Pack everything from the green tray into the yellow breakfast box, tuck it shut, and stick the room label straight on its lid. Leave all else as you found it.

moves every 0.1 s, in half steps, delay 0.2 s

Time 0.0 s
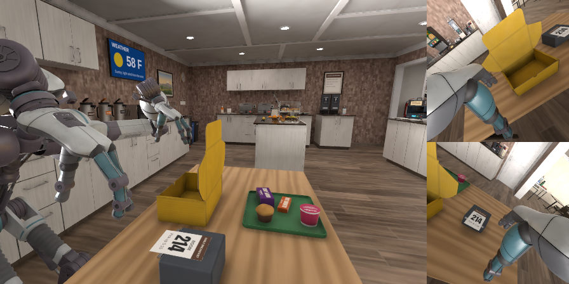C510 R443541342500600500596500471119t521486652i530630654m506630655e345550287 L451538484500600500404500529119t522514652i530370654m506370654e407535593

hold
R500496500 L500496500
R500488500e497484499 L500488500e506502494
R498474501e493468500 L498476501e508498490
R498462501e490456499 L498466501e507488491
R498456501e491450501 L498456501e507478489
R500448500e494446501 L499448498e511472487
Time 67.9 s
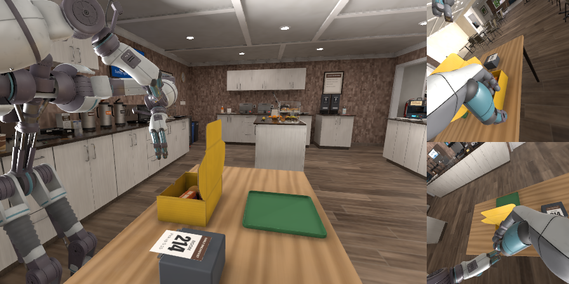C510 R450487428498541591580555477000t521550653i530565655m506564654e343491317 L443548465509599495468508594058t522481654i530403654m506403655e421470604

R498456555579526550500e492504498
R506452545581528554500e492504498
R515448533582528558500e498504501
R522444522583526560500e501504502
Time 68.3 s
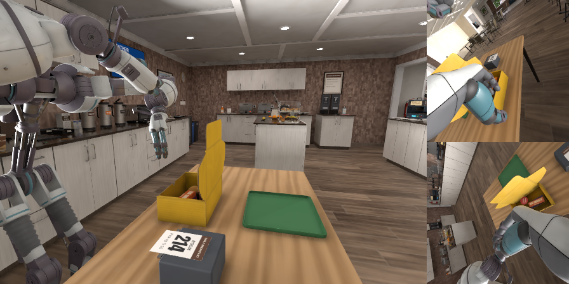C510 R450476440511490599554584503000t521550653i530565655m506564654e342492317 L443548466509599495468508594058t522481654i530403654m506403655e421470604

R529444513583526560500e503504501
R537442503583526560500e509500504
R542446496584524562500e512500504
R547446488584520562500
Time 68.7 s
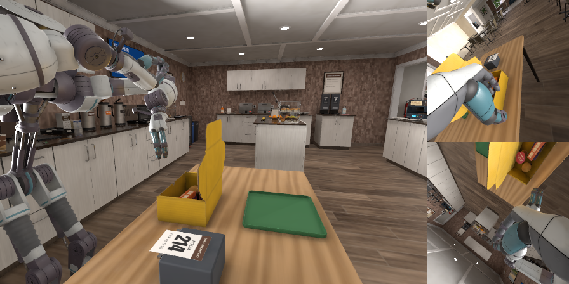C510 R457464442542449575522586546000t521550653i530565655m506564654e343492317 L443548465509599495468508594058t522481654i530403654m506403655e422470604

R547454481584518559500
R548462476583518557500
R548472471583516557500
R547482469584514555500e521496508
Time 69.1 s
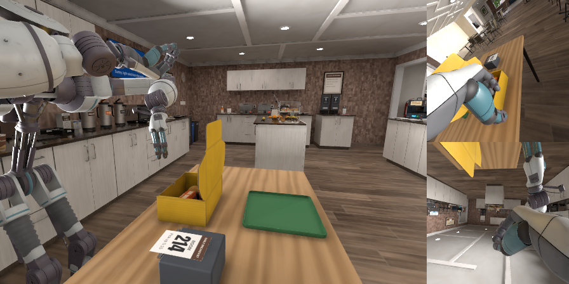C510 R468454436574441534501551586000t521550653i530565655m506564654e347491319 L443548466509599495468508594058t522481654i530403654m506403655e421470604

R543494467583514553500
R539500467584514550500e522496510
R533512466583512548500e521496511
R532520467581512545500e521498511
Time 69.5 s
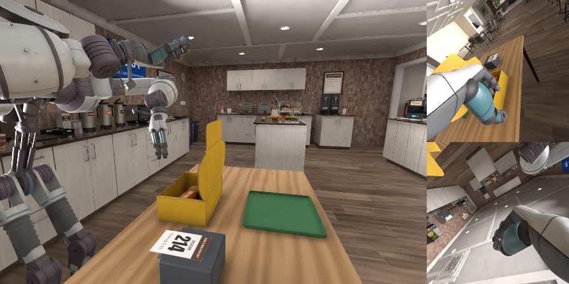C510 R478452428594465497502495600000t521550653i530565655m506564654e351490320 L443548466509599495468508594058t522481654i530403654m506403655e422470604

R527524467576514541500e517496509
R522528471574514537500e518494510
R518534471572516534500e517494509
R514536473568516532500e517494509
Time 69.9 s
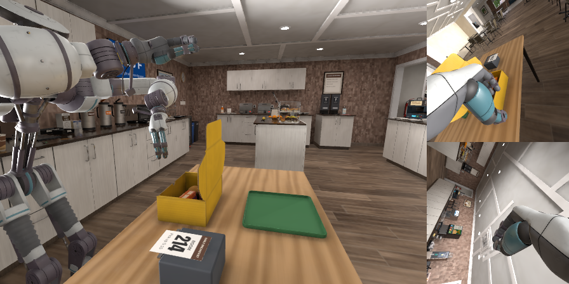C510 R484459421598501478519447582000t521550653i530565655m506564654e354489322 L443548465509599495468508594058t522481654i530403654m506403655e421470604

R511536475563516527500e517494509
R507536477558518523500e517494509
R504538479555518521500e517494509
R502532480551518519500e514492508
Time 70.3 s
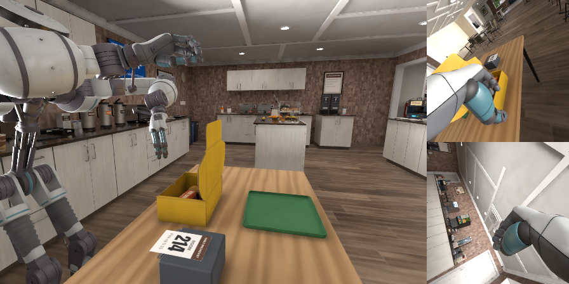C510 R486468415592531475540422548000t521550653i530565655m506564654e357488324 L443548466509599495468508594058t522481654i530403654m506403655e422470604

R500532481545518517500e514494508
R497530483541518515500e515494510
R496530486536518513500e513496506
R497524488529516510500e511494507
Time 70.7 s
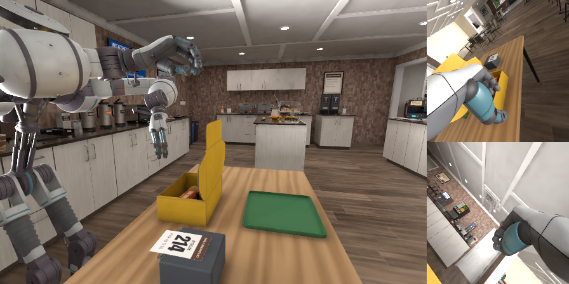C510 R486475411584550478553417515000t521550653i530565655m506564654e360487325 L443548466509599495468508594058t522481654i530403654m506403655e422470604

R496522489526514508500e509494507
R496520489522512505500e508496505
R495516491517510506500e507498503
R496510493512508504500e508498505
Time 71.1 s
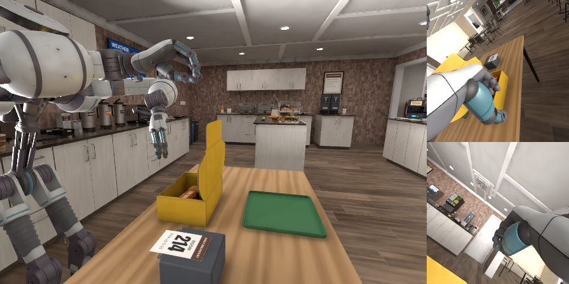C510 R484480409579558481558419494000t521550653i530565655m506564654e361486326 L443548466509599495468508594058t522481654i530403654m506403655e422470604

R498504497508506502500e504496502
R499506498
hold
hold
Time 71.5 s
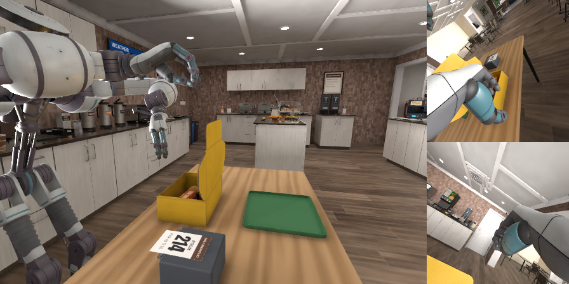C510 R484482408577561481559421486000t521550653i530565655m506564654e362486326 L443548466509599495468508594058t522481654i530403654m506403655e421470604

R500500500501500502500
hold
hold
R510510508 L517494506496496498500
R525524518 L542486512491492493500
